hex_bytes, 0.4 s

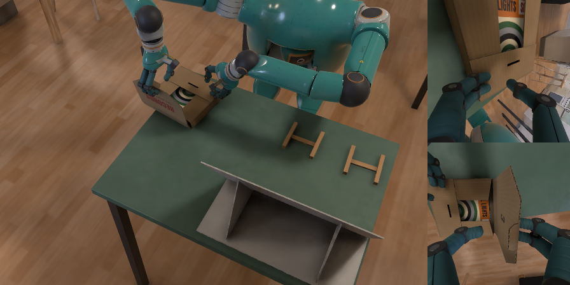R -164 924 969, 3 100 -4, -54 -1 -84, 48, tips 0 -32 130, 12 33 131, -12 32 131. L -9 1018 1072, -44 79 43, -55 -62 56, 26, tips 0 22 145, 12 -22 147, -12 -21 147. Base. Camera 1075, 0 78 63, 100 0 0

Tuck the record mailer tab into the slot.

8DD2DD8D1805ACA4DEA04800800800800800800800800800800800800800800800A9A800800800800800800800800800800800800
